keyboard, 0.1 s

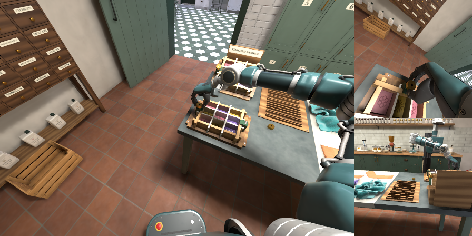R 112 464 462, 1 100 -2, -81 2 59, 21, tips 14 28 124, 24 64 125, 6 64 125, -10 42 56, -22 42 51. Base. Camera 558, 0 78 63, 100 0 0

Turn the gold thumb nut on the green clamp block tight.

> e7 x15
